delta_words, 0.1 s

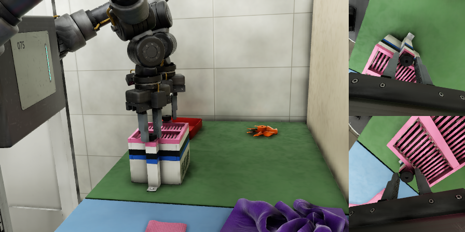R -71 277 839, 0 100 0, 66 0 75, 34. L -36 276 1010, 0 100 0, 99 0 17, 34. Base. Camera 419, -1 27 96, 100 5 0

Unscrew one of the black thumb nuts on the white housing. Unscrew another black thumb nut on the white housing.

R near 1 cw 32 L right 0 cw 32
